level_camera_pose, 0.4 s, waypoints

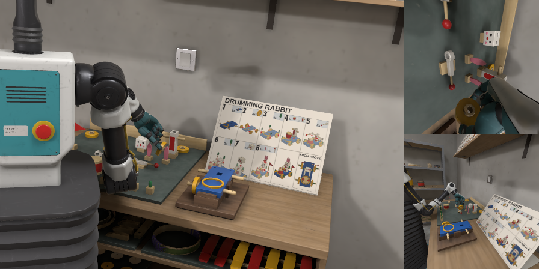R -98 584 1557, 71 63 -31, 4 41 91, 33, tips 15 14 124, 15 78 125, 7 45 62, -10 42 56, -22 42 51. Base. Camera 690, 3 32 95, 100 -9 0
R475646639571563469504541591033t500500500i500500500m500500500r500500500l500500500 B500500500

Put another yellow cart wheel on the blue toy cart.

R503655622587528460527541587018t501518498i502482497m500499500l501499500
